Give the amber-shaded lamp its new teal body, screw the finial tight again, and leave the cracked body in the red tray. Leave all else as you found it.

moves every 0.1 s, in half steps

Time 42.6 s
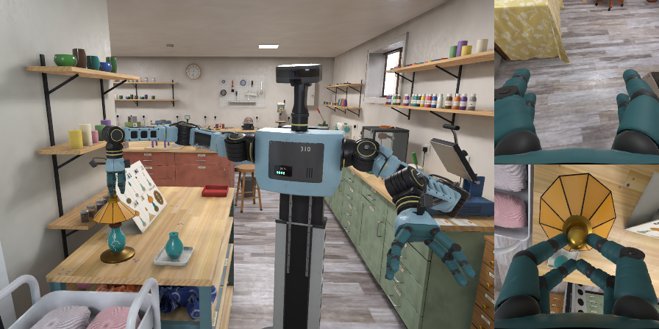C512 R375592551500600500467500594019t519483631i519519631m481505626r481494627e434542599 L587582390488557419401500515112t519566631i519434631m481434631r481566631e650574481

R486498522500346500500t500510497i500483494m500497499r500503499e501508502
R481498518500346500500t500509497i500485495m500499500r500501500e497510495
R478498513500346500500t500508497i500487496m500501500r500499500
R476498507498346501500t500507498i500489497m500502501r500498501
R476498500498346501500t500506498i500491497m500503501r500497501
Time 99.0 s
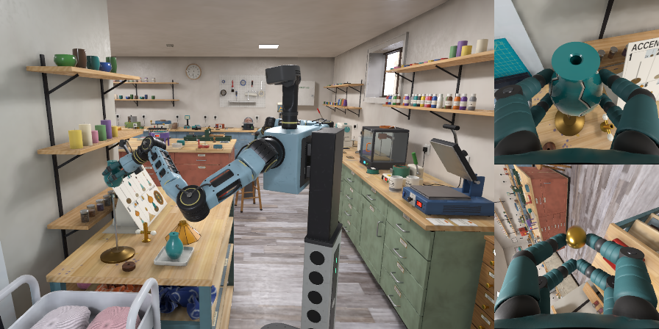C512 R521572753474557578510582444019t519482631i519517630m481506627r481494627e605544681 L371577558421555527531499595053t519533631i519465631m481463631r481536631e459583491

Ri499476489 B505476447
Ri499476489 B506471437
Ri499476489 B507467431
Ri499476489 B507466429
Ri499476489 B507468431
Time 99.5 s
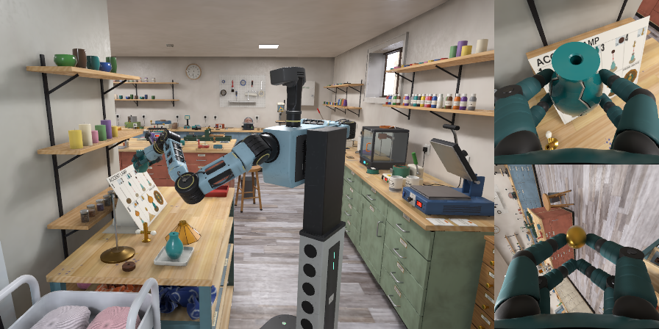C512 R573573773493557582496582442019t519482631i519517630m481506627r481494627e635544681 L381576620429555545553499585053t519533631i519465631m481463631r481536631e450583530

Ri499476489 B506471437
R500496493500500500500i499476489 B505475447
Ri499476489 B504481460
B503489475
B502495488
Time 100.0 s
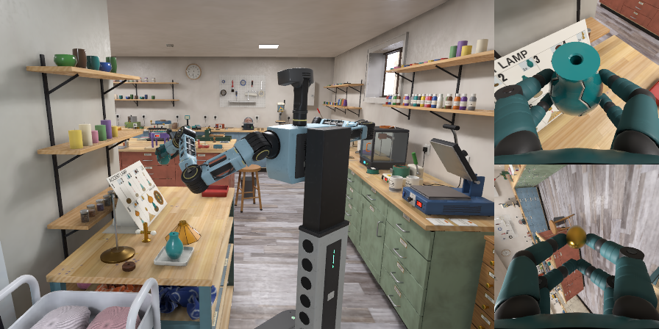C512 R608574777505558581487581443019t519482631i519517630m481506627r481494627e657544677 L394576657437555555565500576053t519533631i519465631m481463631r481536631e448583560

B504495488
B508490475
B513484458
B517478445
B520474436
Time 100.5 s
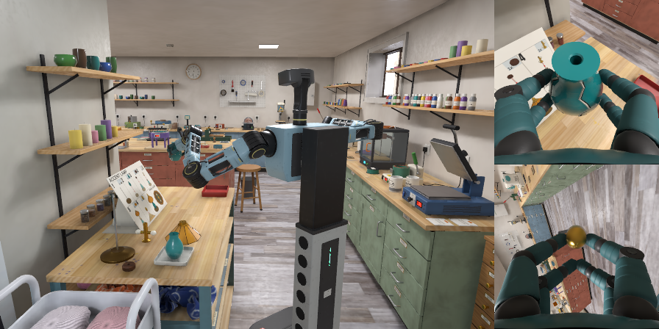C512 R634573779517558580479581446019t519482631i519517630m481506627r481494627e668544674 L406577688445555563575499566053t519533631i519465631m481463631r481536631e448583583

B522472431
B522472430
R501494492 B520473433
B518477441
B514482454
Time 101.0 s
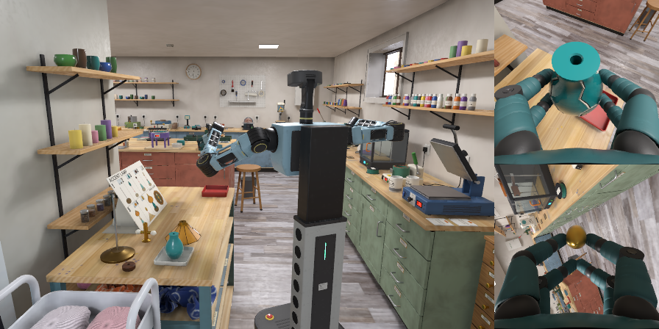C512 R683573774535558574467581452019t519482631i519517630m481506627r481494627e690544663 L439576741462555574589499546053t519533631i519465631m481463631r481536631e454583629

B510487469
B505494485
hold
hold
hold
